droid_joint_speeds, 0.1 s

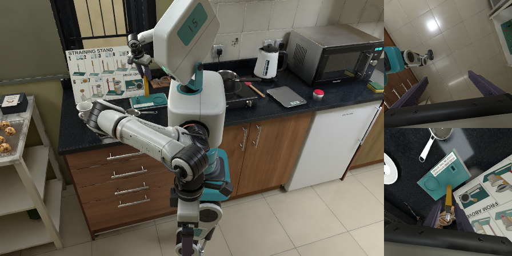R joints -6 122 -6 103 -76 83 -51, 338 -557 1051, -14 -29 -95, 89 -46 1, 40. L joints 125 14 55 118 49 93 36, 55 520 1172, 0 0 -100, 0 100 0, 128. Torso joints 397. Base. Camera 55 937 1850, 0 -79 -62, -100 -2 3

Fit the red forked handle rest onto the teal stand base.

[0.32, 0.09, -0.21, -0.12, 0.12, 0.13, 0.57, 0.73, 0.00, -0.01, 0.00, 0.00, 0.00, 0.00, 0.00, 0.00, 0.000, 0.000, 0.000, 0.00]
